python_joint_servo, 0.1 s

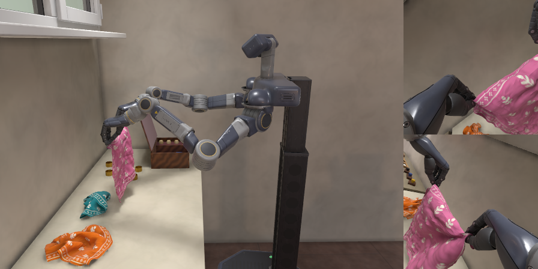R joints 4 85 -63 48 72 -45 -6, 717 87 1143, 30 28 -91, 66 63 41, 0, tips 14 42 125, 22 51 126, 6 51 126, -13 47 122, -28 49 109. L joints 45 75 -54 78 43 -67 21, 685 314 1143, 34 1 -94, -94 -4 -34, 0, tips 14 -46 123, 21 -52 126, 4 -47 125, -12 -47 122, -28 -49 109. Torso joints 614. Base. Camera 164 1476 1542, 11 -95 -29, -99 -12 0
right.servo_j([0.073, 1.478, -1.095, 0.836, 1.260, -0.783, -0.101])
right.gripper.move(0.000)
right.move_thumb(0.014, 0.042, 0.125)
right.move_index(0.022, 0.051, 0.126)
right.move_middle(0.006, 0.051, 0.126)
right.move_ring(-0.013, 0.047, 0.122)
right.move_little(-0.028, 0.049, 0.109)
left.servo_j([0.793, 1.302, -0.936, 1.360, 0.753, -1.164, 0.375])
left.gripper.move(0.000)
left.move_thumb(0.014, -0.046, 0.123)
left.move_index(0.021, -0.052, 0.126)
left.move_middle(0.004, -0.047, 0.125)
left.move_ring(-0.012, -0.047, 0.122)
left.move_little(-0.028, -0.049, 0.109)
torso.move(0.614)
base.move(0.000, 0.000, 0.000)

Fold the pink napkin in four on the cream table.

right.servo_j([0.072, 1.478, -1.098, 0.837, 1.252, -0.780, -0.091])
right.move_thumb(0.020, 0.083, 0.100)
right.move_index(0.018, 0.026, 0.113)
right.move_middle(0.005, 0.038, 0.119)
right.move_ring(-0.013, 0.046, 0.122)
right.move_little(-0.027, 0.049, 0.109)
left.servo_j([0.789, 1.300, -0.938, 1.355, 0.748, -1.159, 0.377])
left.move_thumb(0.020, -0.081, 0.102)
left.move_index(0.019, -0.027, 0.114)
left.move_middle(0.005, -0.037, 0.119)
left.move_ring(-0.012, -0.048, 0.122)
